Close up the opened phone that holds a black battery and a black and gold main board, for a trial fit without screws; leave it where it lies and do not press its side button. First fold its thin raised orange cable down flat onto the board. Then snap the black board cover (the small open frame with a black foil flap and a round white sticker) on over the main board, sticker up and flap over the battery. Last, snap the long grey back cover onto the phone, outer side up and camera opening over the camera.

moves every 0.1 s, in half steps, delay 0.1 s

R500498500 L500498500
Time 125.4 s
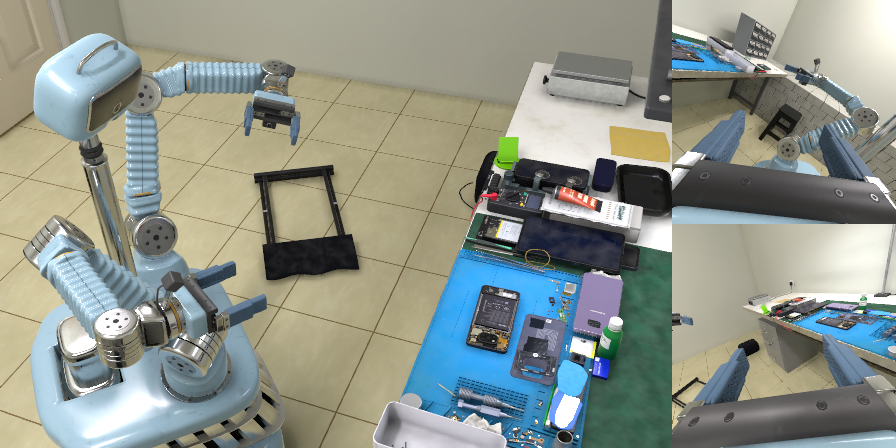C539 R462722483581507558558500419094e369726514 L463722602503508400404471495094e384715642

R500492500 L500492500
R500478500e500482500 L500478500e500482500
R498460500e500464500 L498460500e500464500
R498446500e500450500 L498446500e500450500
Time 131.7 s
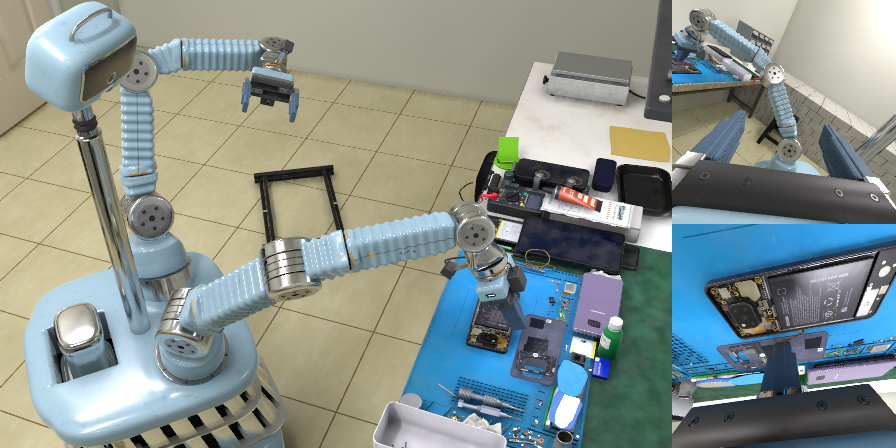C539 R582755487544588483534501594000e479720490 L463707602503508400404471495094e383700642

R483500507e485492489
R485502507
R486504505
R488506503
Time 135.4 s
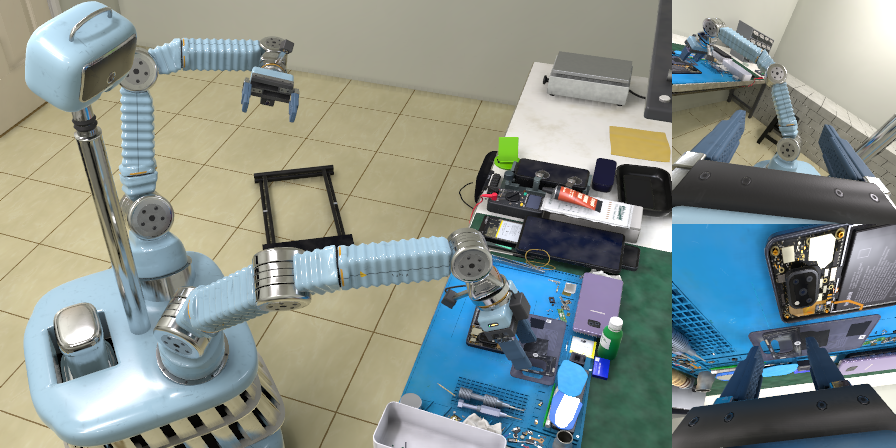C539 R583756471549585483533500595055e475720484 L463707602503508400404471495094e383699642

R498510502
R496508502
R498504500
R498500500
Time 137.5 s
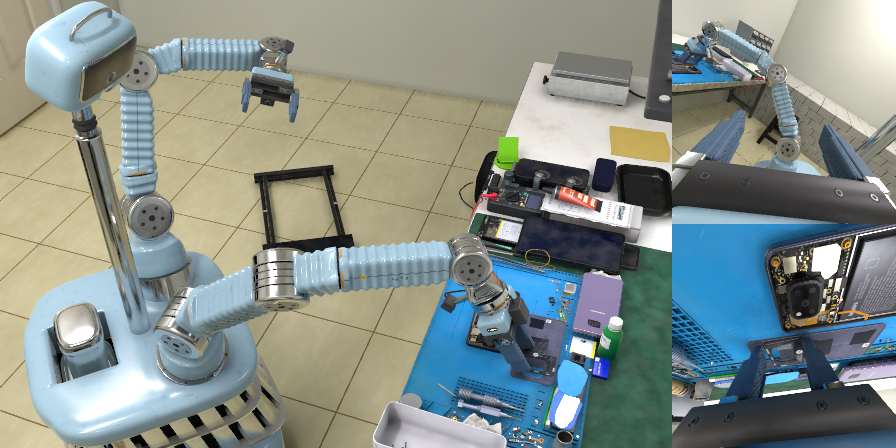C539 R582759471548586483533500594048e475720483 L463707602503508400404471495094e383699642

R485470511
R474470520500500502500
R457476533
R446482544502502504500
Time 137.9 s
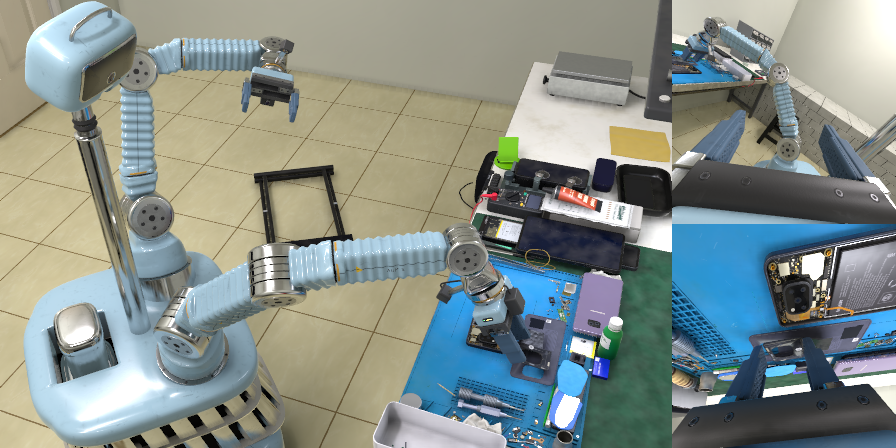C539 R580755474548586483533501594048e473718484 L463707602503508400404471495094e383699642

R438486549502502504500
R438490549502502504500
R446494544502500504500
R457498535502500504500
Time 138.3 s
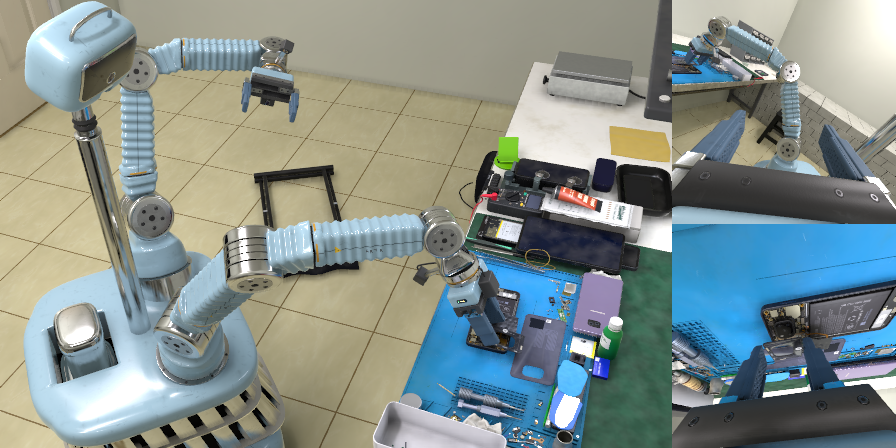C539 R569753483546587483534501594048e463710486 L463707602503508400404471495094e383699642

R474502522
R485504511502500502500
R494502504
hold
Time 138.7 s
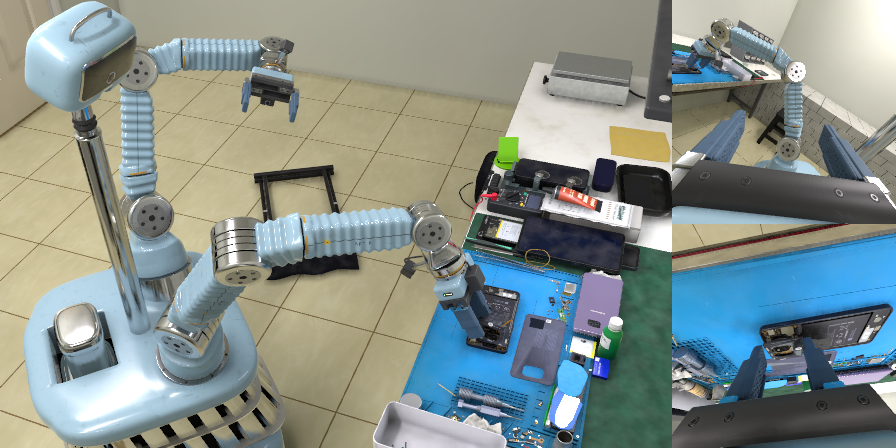C539 R564754486544588484534501594048e459707487 L463707602503508400404471495094e384699642

hold
hold
R498498500498500496500
R498500500497500492500
R498502500493500483500
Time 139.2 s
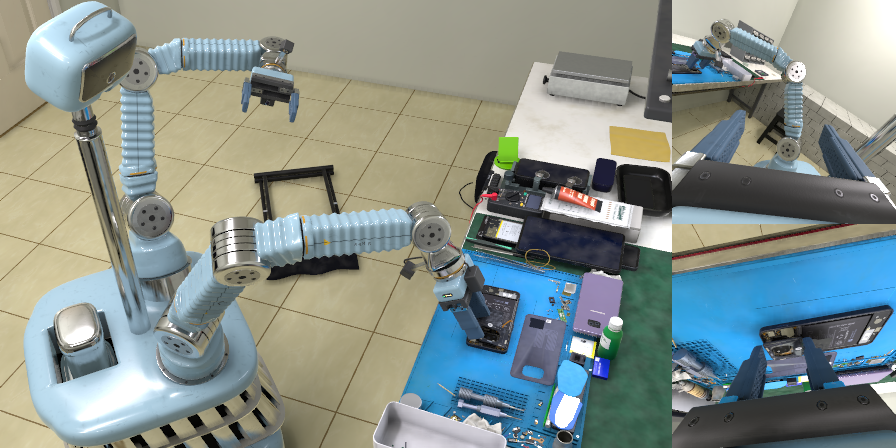C539 R564754486546587483534500594048e458707487 L463707602503508400404471495094e383699642

R498504500492500479500
R496504500493500481500
R496506500495500486500
R496506500
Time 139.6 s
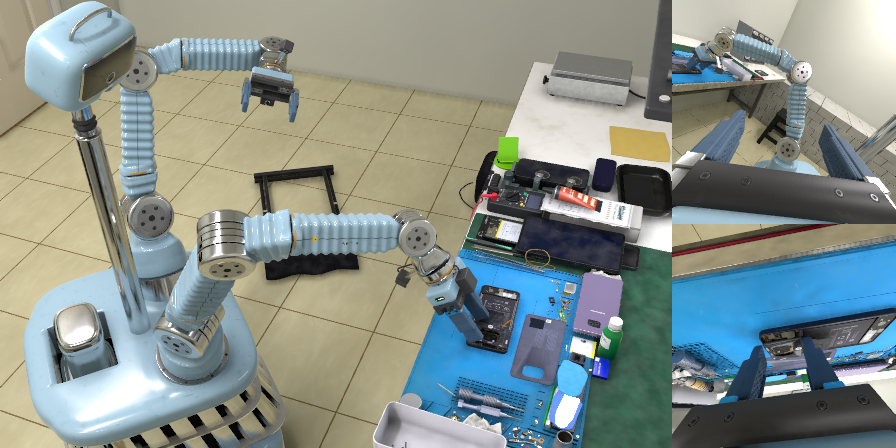C539 R564756486555581479534501594048e453704488 L463707602503508400404471495094e383699642

R496502500498500496500
R498500500
R498500500
hold
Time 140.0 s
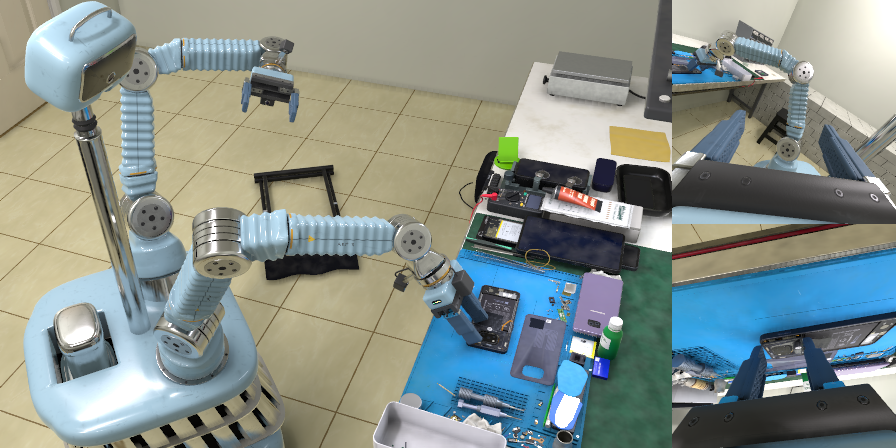C539 R564757486557579479534501594048e451703489 L463707602503508400404471495094e384699642

hold
hold
R498496502500500500504
hold
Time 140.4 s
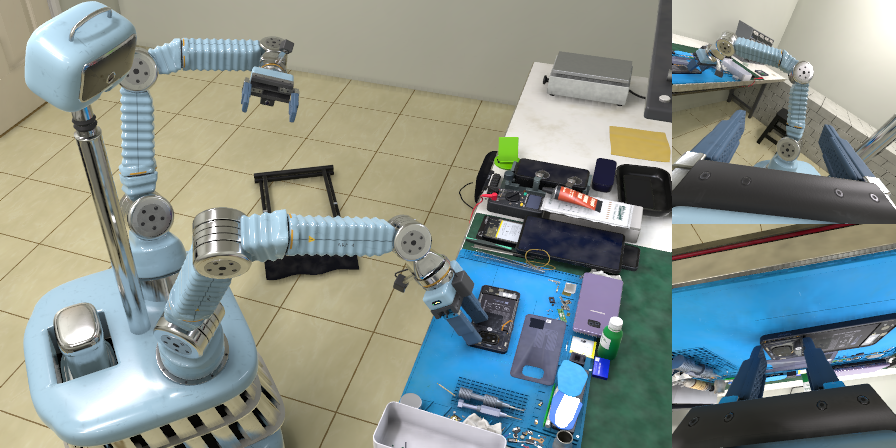C539 R564757486557579479534501594048e451703489 L463707602503508400404471495094e383699642

hold
R500494500
R500490498
R504488496502500506500
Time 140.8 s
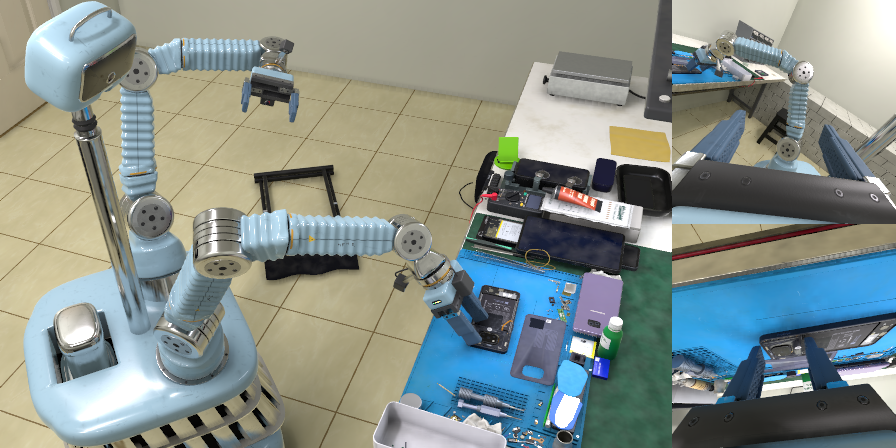C539 R564757486557579479534501594052e451703489 L463707602503508400404471495094e383699642

R508486495505500510500
R517490491507500517500
R521492488508500521500e562538483
R523496488507500519500
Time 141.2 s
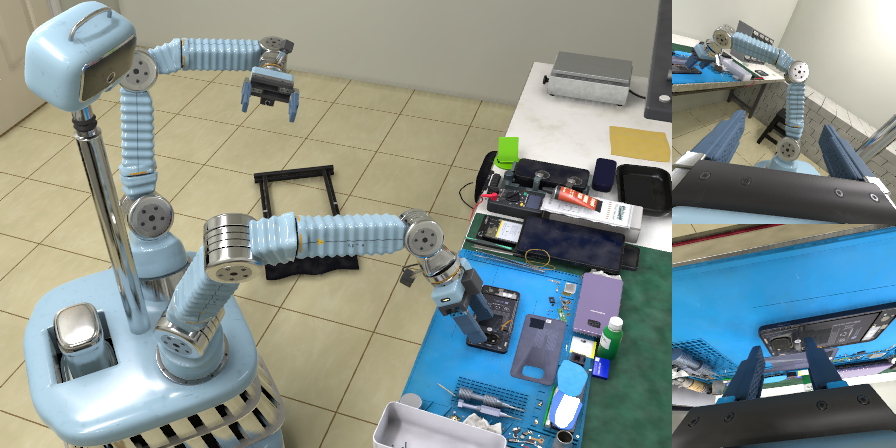C539 R566755485551584481534501594052e455706488 L463707602503508400404471495094e383699642

R521500490505500512497
R517498493
R510498497500500502497
hold
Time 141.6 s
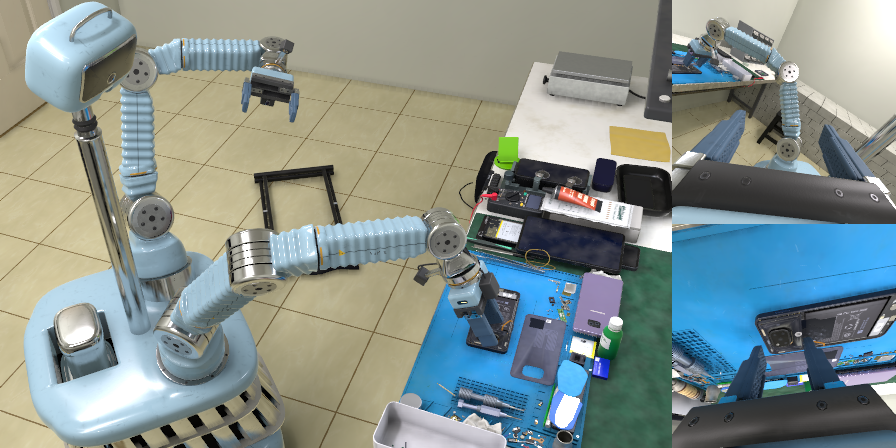C539 R570756483544588484534500594046e465712485 L463707602503508400404471495094e383700642

R500496500500500500497
hold
R498496500500500498497
hold
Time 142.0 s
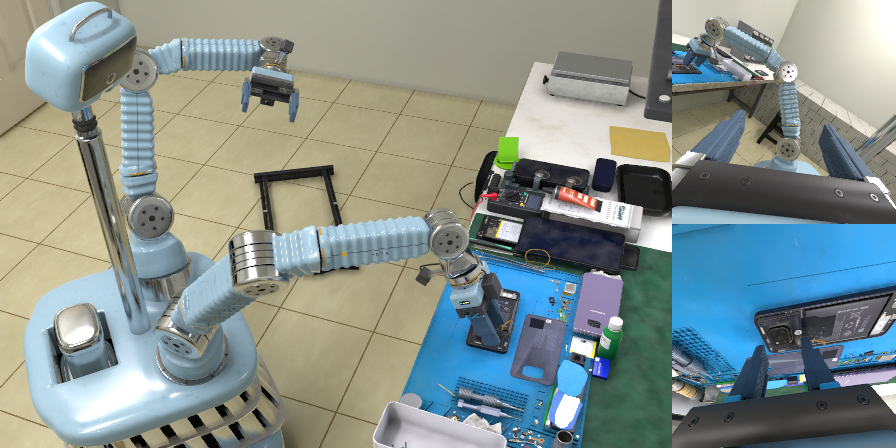C539 R571756483544589484534500594040e466712485 L463707602503508400404471495094e383700642

R498496502500500500497
hold
hold
hold
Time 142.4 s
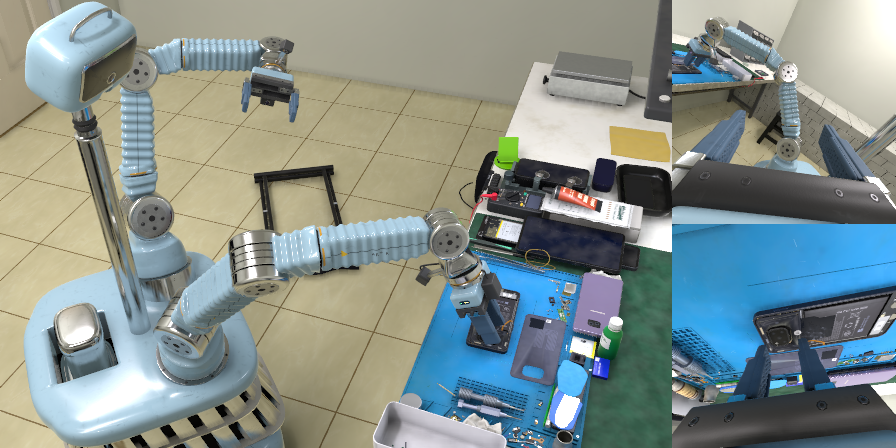C539 R571756483544588484534500594037e466712485 L463707602503508400404471495094e383700642

R498500500
R498502500500500498500
R498506498500500498497
R498506500
R498504500
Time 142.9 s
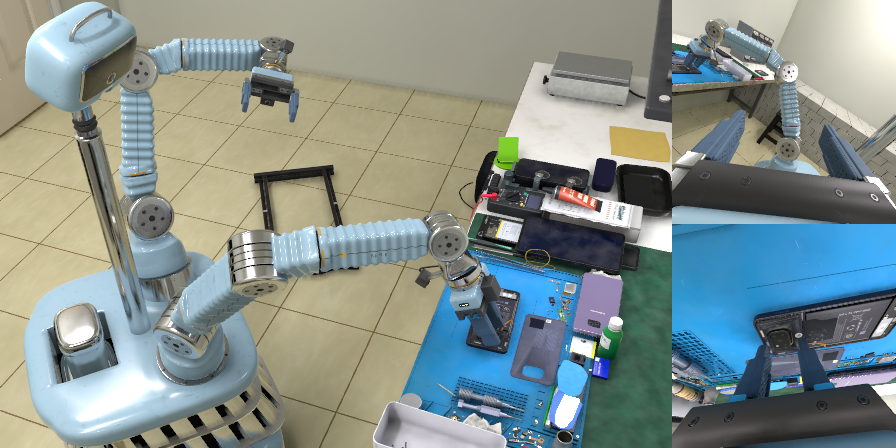C539 R571757483544588484534500594034e465712485 L463707602503508400404471495094e383700642

R498502502
R500500502
R502500502
R502504502
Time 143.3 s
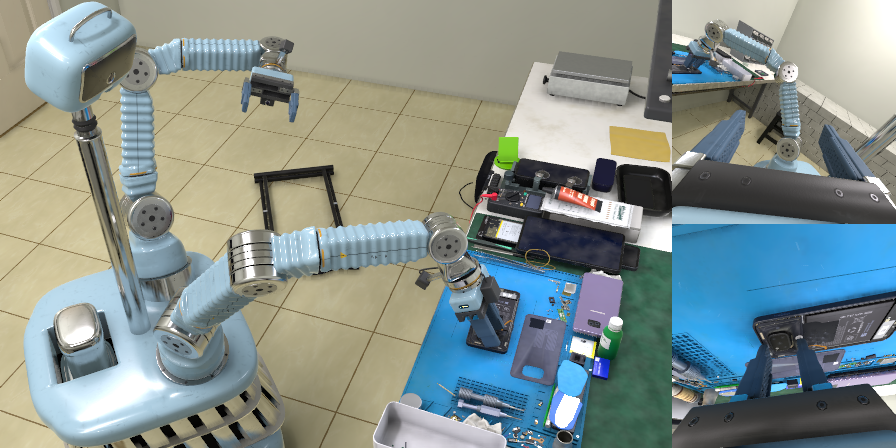C539 R571758483545588484534500594034e465712485 L463707602503508400404471495094e383700642

R502508500
R502512500
R502516500
hold
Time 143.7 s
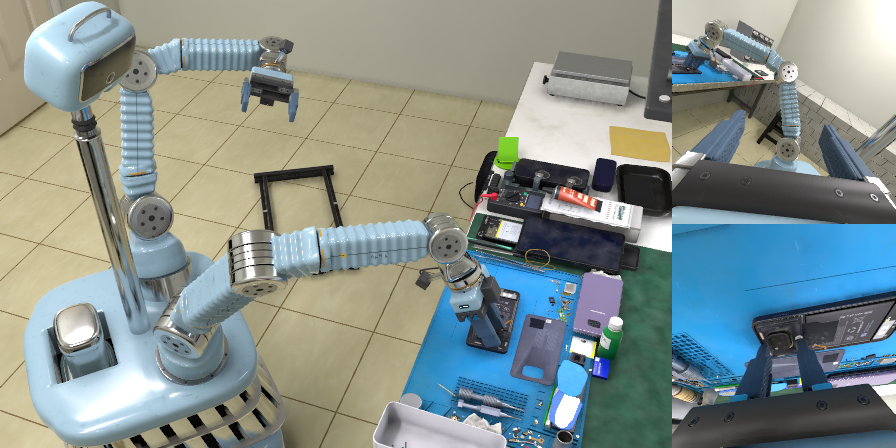C539 R571758483545588484534500594034e465712485 L463707602503508400404471495094e384700642

R504516500
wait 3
R502512500
R502506500
R500496500
R500484496
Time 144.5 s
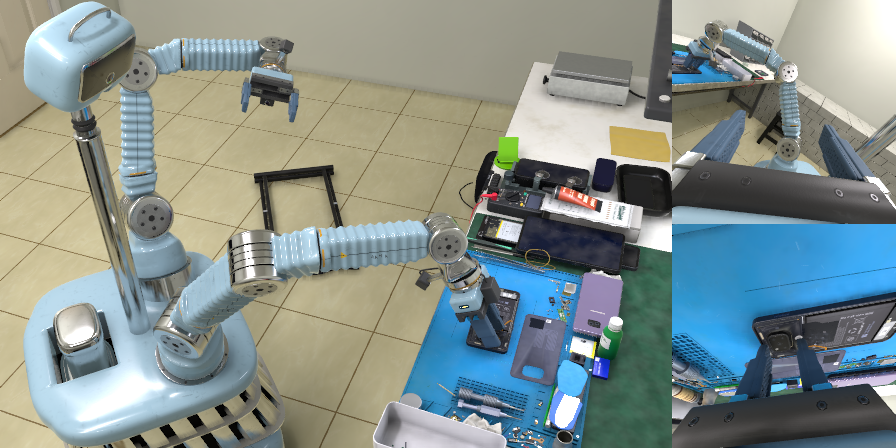C539 R571758483545588484534501594034e466712485 L463707602503508400404471495094e384700642

R507476485500502498500
R514472469
R528478450498502496500
R537486435498504496486
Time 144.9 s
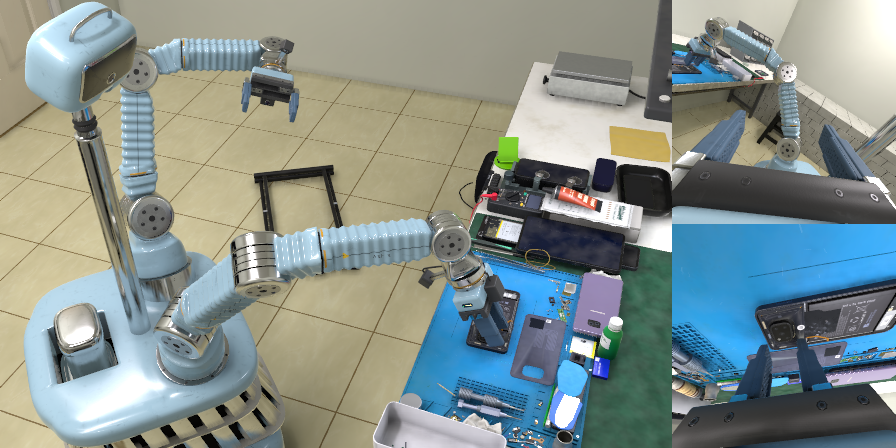C539 R573755481545588483534500594034e467713485 L463707602503508400404471495094e383700642

R542492429498504494500
R539496433498504494500
R537500439
R532502446498502496500
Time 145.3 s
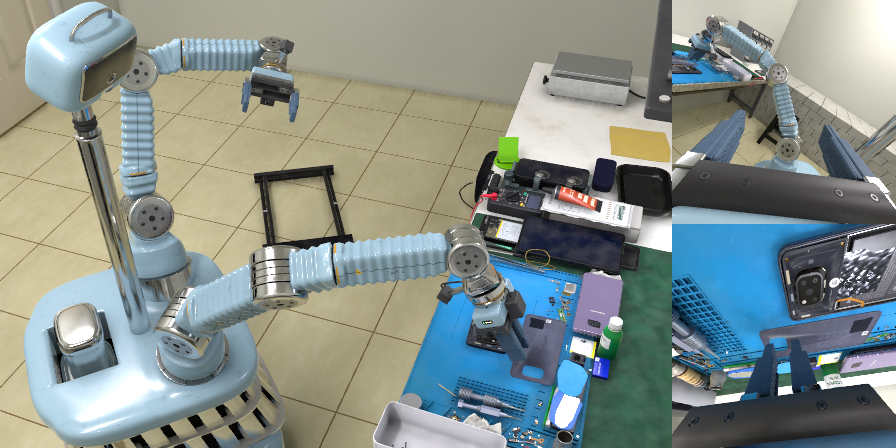C539 R580754468547587482536500593020e475720484 L463707602503508400404471495094e383700642

R521504464
R512504479498502498500
hold
hold
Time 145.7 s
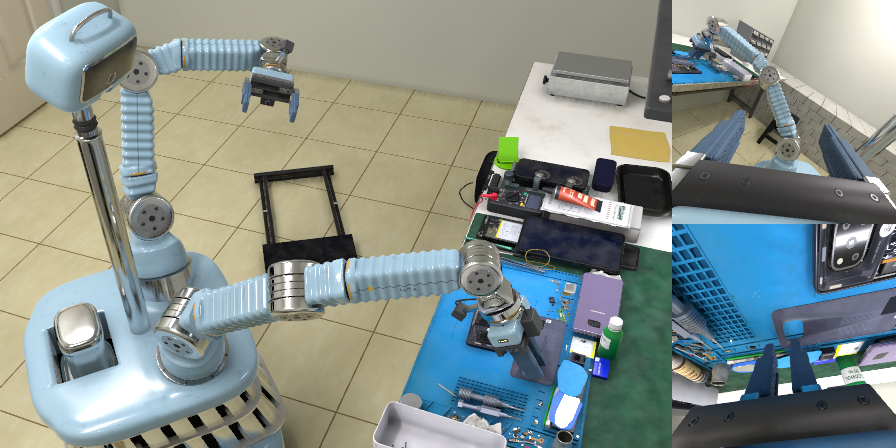C539 R585755460548586481537500593020e481727483 L463707602503508400404471495094e383700642

hold
R498500502
R498504502
R498510500
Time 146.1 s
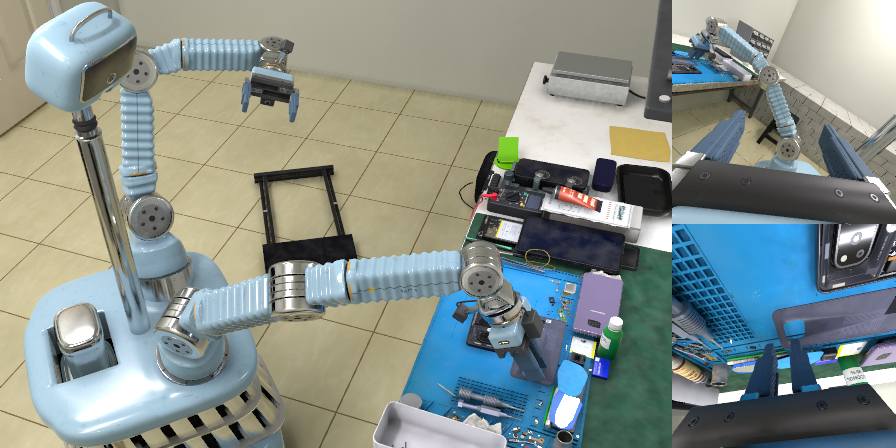C539 R585756460548586481537500593020e481727483 L463707602503508400404471495094e383700642

R496512500
R496512500
R498508502
R498506502
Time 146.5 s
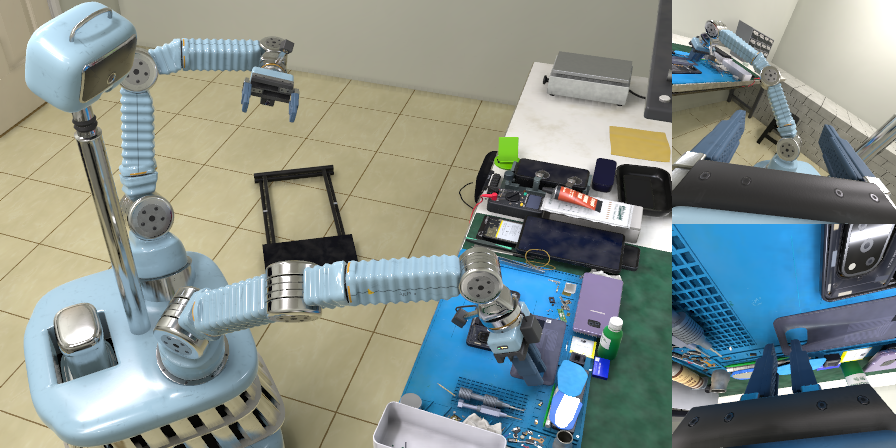C539 R585759460548586481538500593020e480726482 L463707602503508400404471495094e383700642

hold
hold
hold
R500496502500498498495
hold
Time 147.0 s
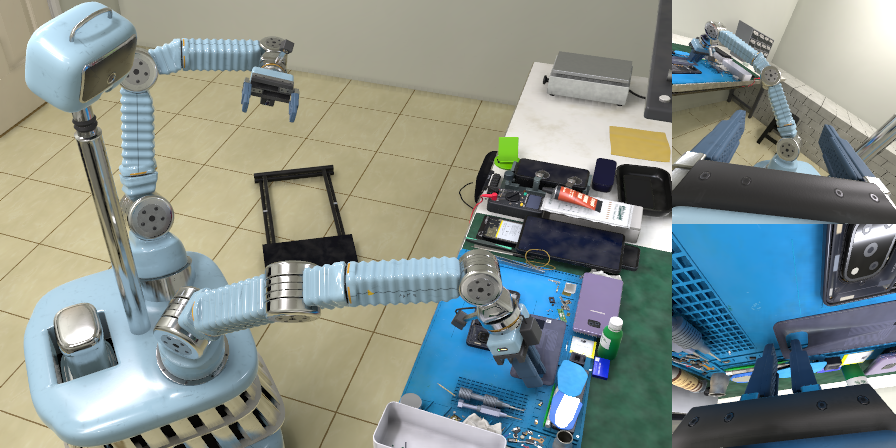C539 R585760460548586481537500593020e480726482 L463707602503508400404471495094e383700642

R498496500500500500500
R498496500500500500495
hold
R498496502500500500497
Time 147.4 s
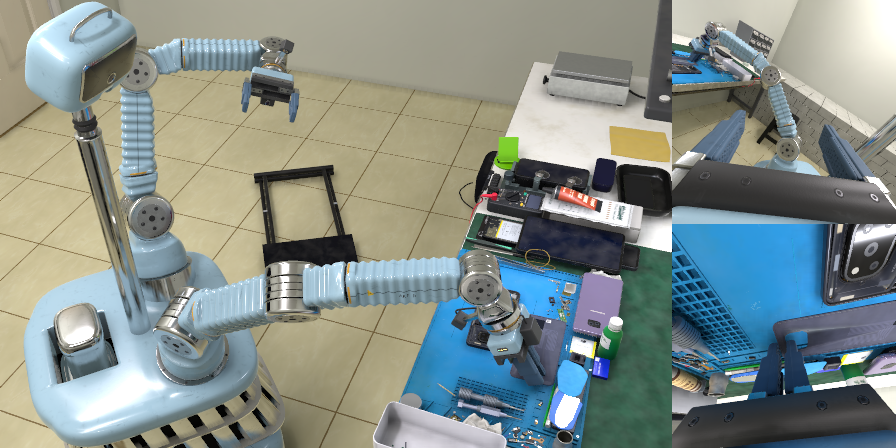C539 R585760460548585481537500593010e479726482 L463707602503508400404471495094e383700642

hold
hold
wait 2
R498492500 L507500492500496506460
R496486502 L517502483497492514460
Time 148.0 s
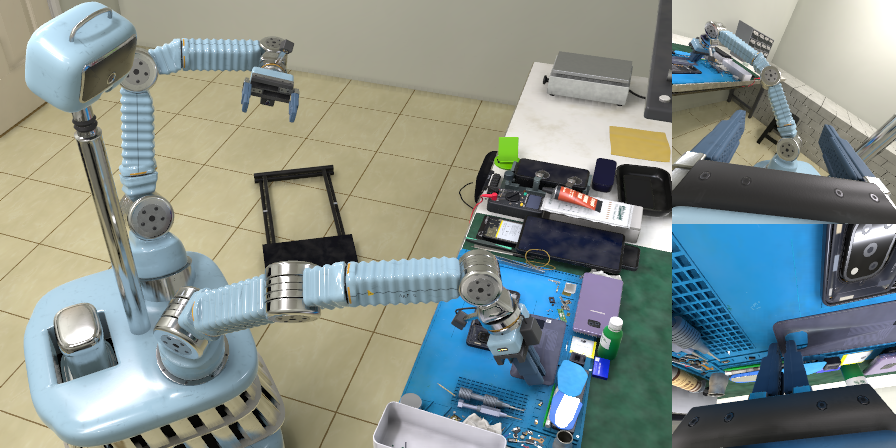C539 R585760460548586481537500593009e480726482 L463707602503508400404471495092e383700642

R490474503 L535506467496484526460
R483462509 L548510456493478534460
R476454520500492500500 L558514446493474542469
R471452536498484500500 L563518443490472545500
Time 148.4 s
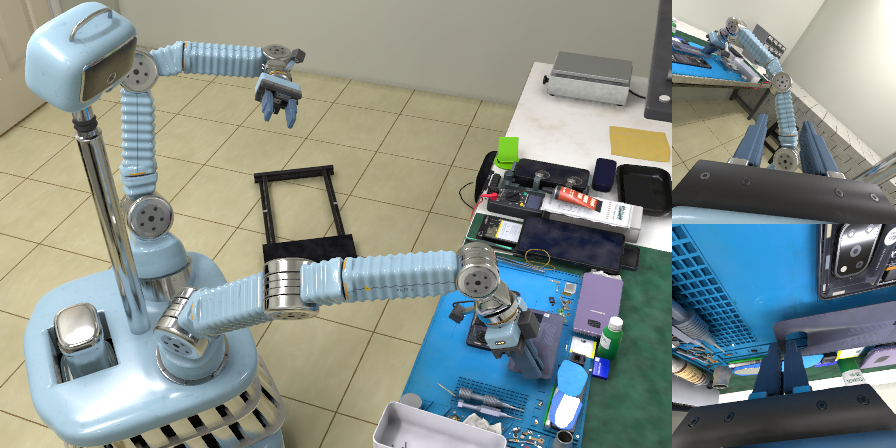C539 R584755461548586481537500593009e479725482 L471709595512506401412454486035e384700641

R461456557498470502500e454462492 L567520441488470547500
R454458577500460502500e446458494 L567522441484470547500
R449462588500454502500e444458496 L567526439482470547500
R447462592500452502500 L567528441482470545500
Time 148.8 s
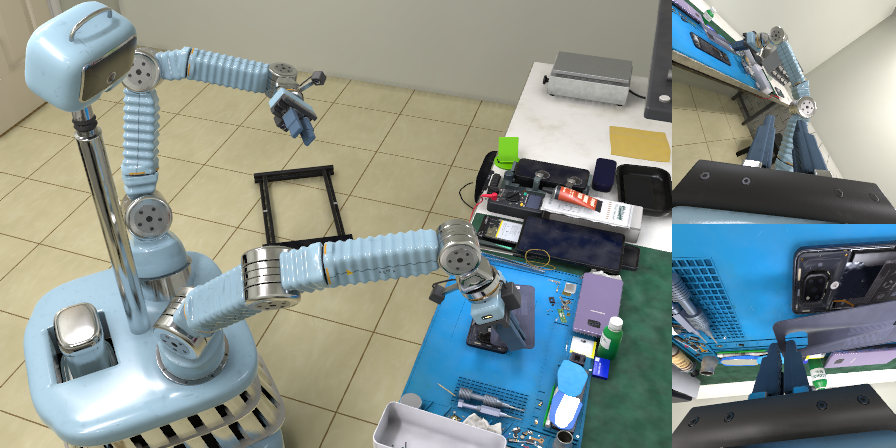C539 R577748472551586490517501599009e471718482 L484713583528504404434428478026e387699641

R447462592500452504500 L567528441480470545500
R445462592500452504500 L567532441478470544500
R447464592500452504500 L567536443475470542500
R445462592500452504500 L567540443473470542500
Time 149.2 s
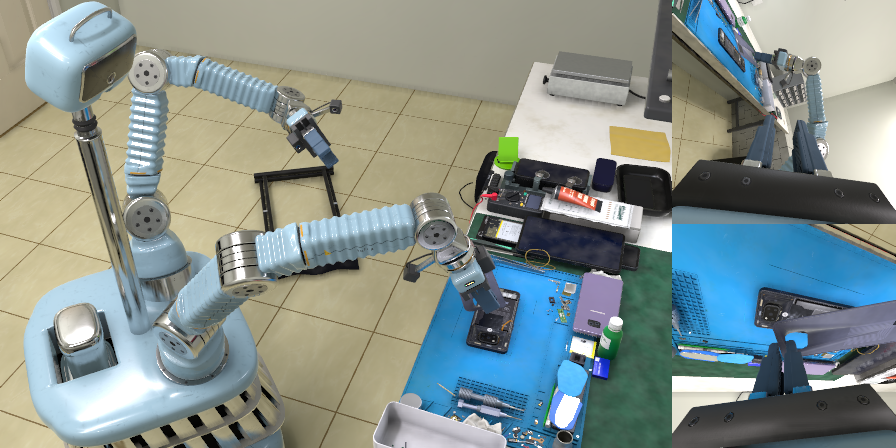C539 R567741490550587505486502599009e461710483 L497719571544502410462410479026e393700640

R445462592502450504500 L567540443471472542500
R445462592502450504500 L565540441471472540500
R445462590500452504500 L563536443475476532500
R447464586500454502500 L556530446480482525500
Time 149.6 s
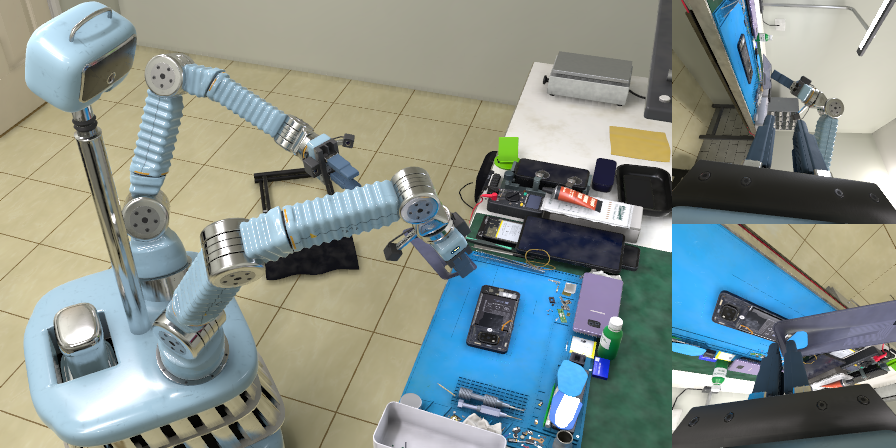C539 R557735507544588520455502589009e455706486 L510727560559500419490401493026e404702639

R456470571500462502500 L546518455487488515500
R468478550500474502500 L529508468493492508500
R482486527502486502500 L513500483
hold
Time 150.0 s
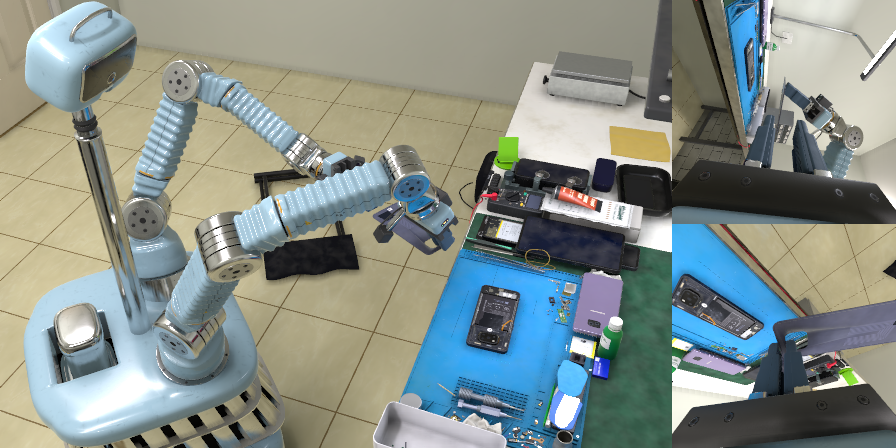C539 R549730519537588529437502577009e453705488 L518731552564499424500400500026e414704635

L500496500500500500500
hold
hold
hold
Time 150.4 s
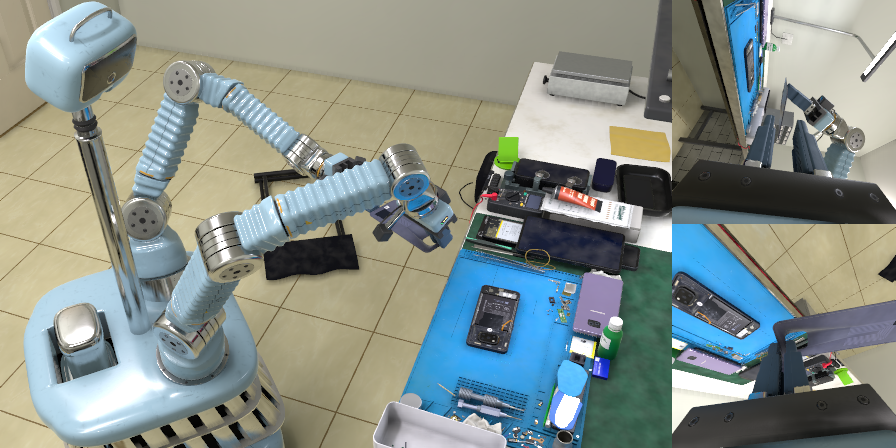C539 R549730519536588530436500576009e454705488 L519731552565499424500400500026e415705635

hold
hold
L496494502
hold
L496494502
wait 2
L502498496
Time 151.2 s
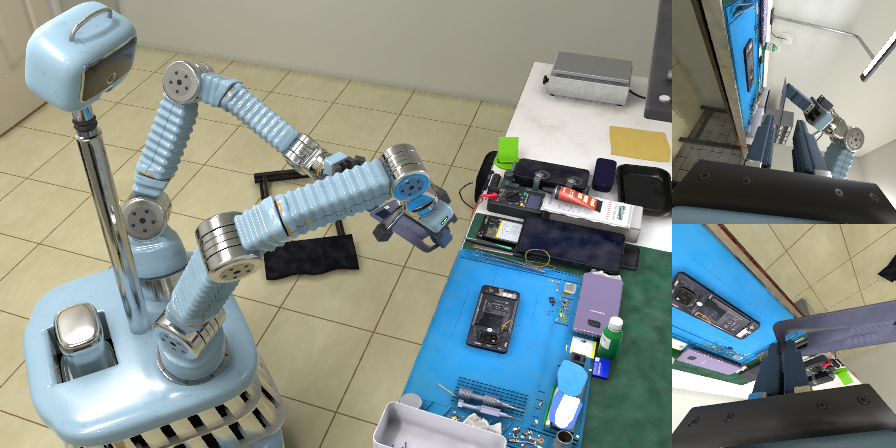C539 R549730519536588530436500576009e454705488 L518730552565499424500400500026e415704635

L509500489
L522502476
L531502464498502500500
L535500459
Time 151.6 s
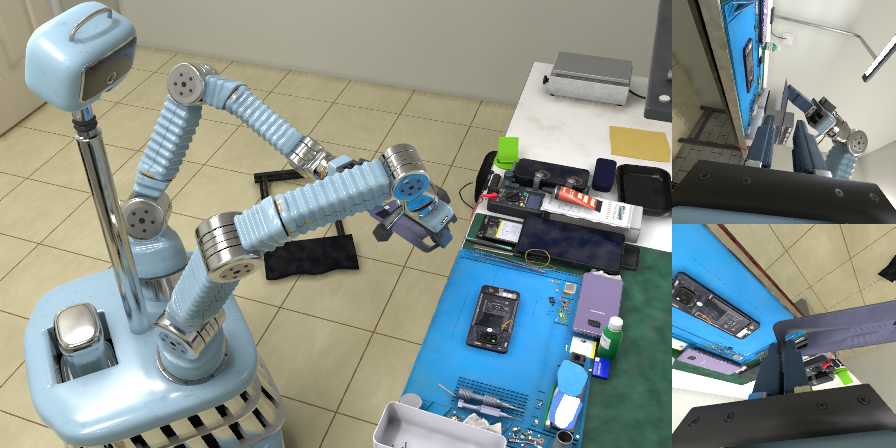C539 R549730519536588530436500576009e454705488 L521731549565499424500400500026e417705634

L533498458
L525496468
L516496479500498500500
hold
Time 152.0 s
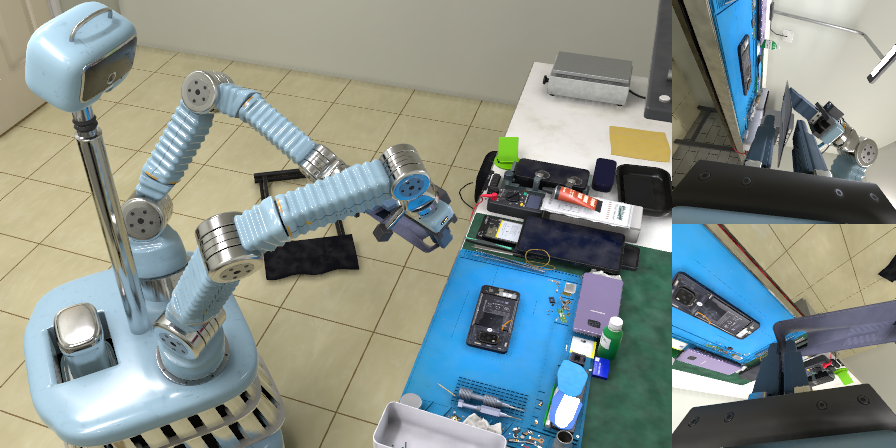C539 R549730519536588530436500576009e454705488 L528731541564499423500400501026e426709630

hold
L498496502500500500500
hold
hold
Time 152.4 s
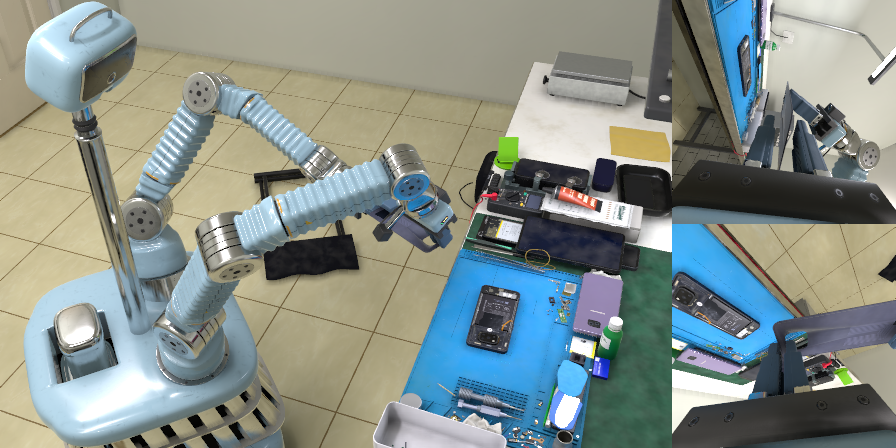C539 R549730519536588530436500576009e454705488 L528731541564499424500400501026e426709629

L498496500500500500474
hold
hold
L496496502
hold
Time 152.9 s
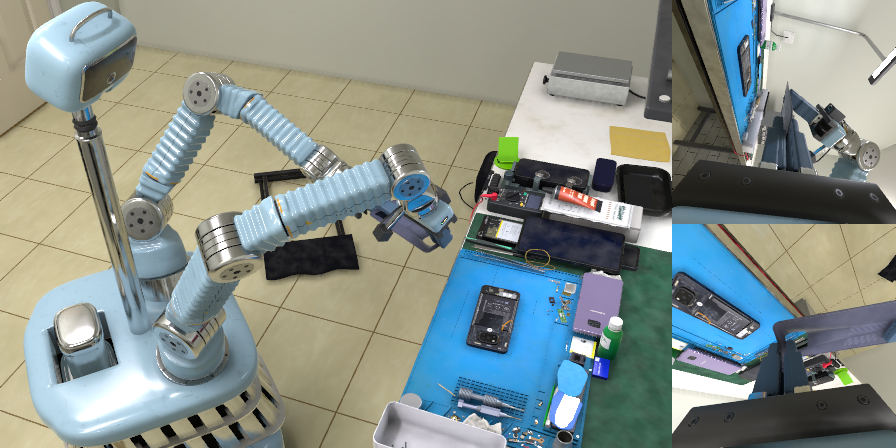C539 R549730519536588530436500576009e454705488 L528731541564500424500400501005e427709629

hold
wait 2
R498496500498500500510
hold
hold
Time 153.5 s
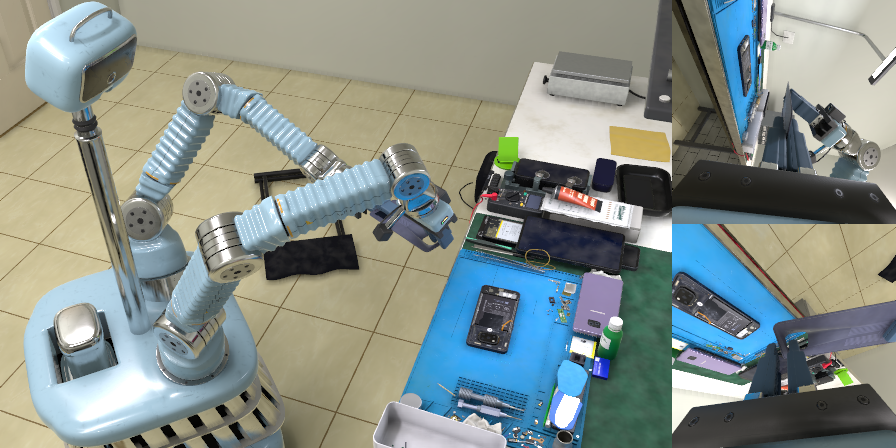C539 R549730519536588530435501576019e454705488 L528731541564500424500400501005e426709629

hold
R496492500
R492486497
R487470493
R479452486
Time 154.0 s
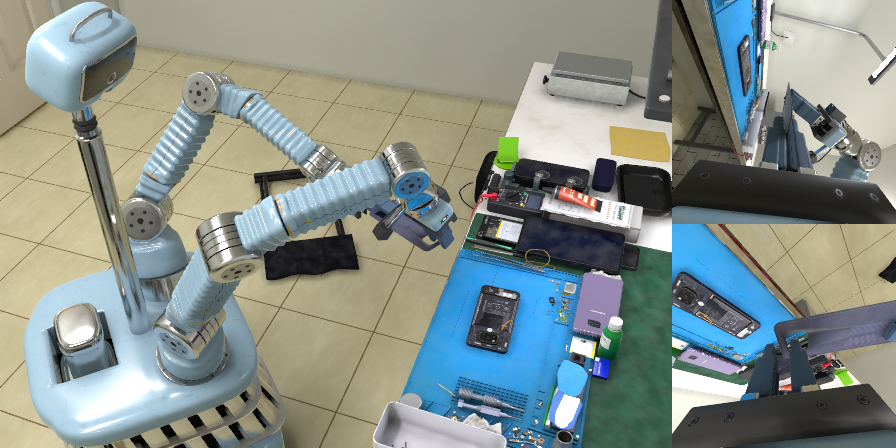C539 R549729519536589529435501576019e454705488 L528731541564500423500400501005e426709629

R475444484 L498496500507500491500
R479450484 L498496500520500473500
R487468491 L498496500540500451500
R492484497 L498496502558500430500
